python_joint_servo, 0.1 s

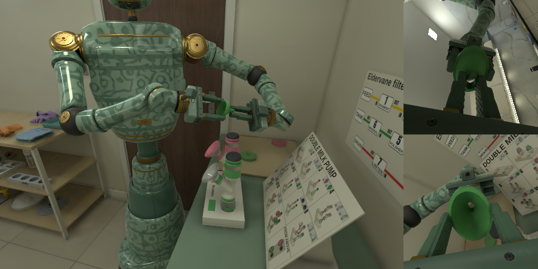R joints 47 -1 -64 93 81 -45 31, 358 252 1167, -1 97 -24, 71 -16 -68, 56. L joints 21 69 -44 87 -150 -102 -38, 358 298 1155, 0 -97 24, 70 -17 -70, 15. Torso joints 465. Base. Camera 976 12 1366, -88 25 -40, 27 96 0
right.servo_j([0.826, -0.018, -1.116, 1.627, 1.412, -0.791, 0.540])
right.gripper.move(0.056)
left.servo_j([0.371, 1.211, -0.768, 1.512, -2.622, -1.788, -0.668])
left.gripper.move(0.015)
torso.move(0.465)
base.move(0.000, 0.000, 0.000)

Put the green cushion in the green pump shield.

right.servo_j([0.826, -0.018, -1.116, 1.626, 1.410, -0.791, 0.541])
right.gripper.move(0.053)
left.servo_j([0.370, 1.214, -0.768, 1.515, -2.621, -1.786, -0.669])
left.gripper.move(0.042)
